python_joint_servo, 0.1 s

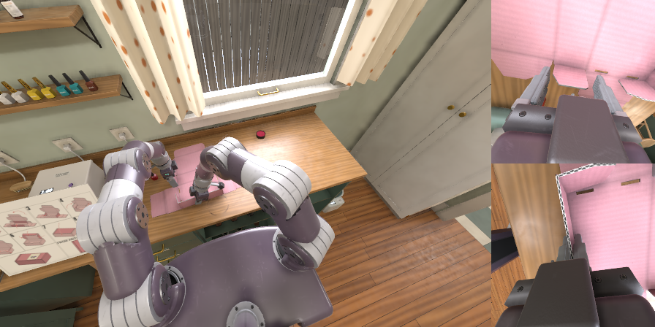R joints -31 37 54 62 45 25 -105, 406 94 24, -3 34 -94, 100 7 0, 7. L joints 0 53 35 49 0 44 -86, 559 191 44, 0 0 -100, -100 -8 0, 78. Torso joints 807. Base. Camera 9 -22 813, 55 -18 -81, -31 -95 0
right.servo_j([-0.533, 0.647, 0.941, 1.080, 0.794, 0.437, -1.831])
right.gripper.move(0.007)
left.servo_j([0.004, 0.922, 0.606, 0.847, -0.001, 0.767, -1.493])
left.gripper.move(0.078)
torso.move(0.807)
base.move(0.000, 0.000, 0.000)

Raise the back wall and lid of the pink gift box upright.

right.servo_j([-0.532, 0.678, 0.940, 1.058, 0.797, 0.439, -1.840])
right.gripper.move(0.005)
left.servo_j([0.003, 0.940, 0.605, 0.838, -0.001, 0.755, -1.491])
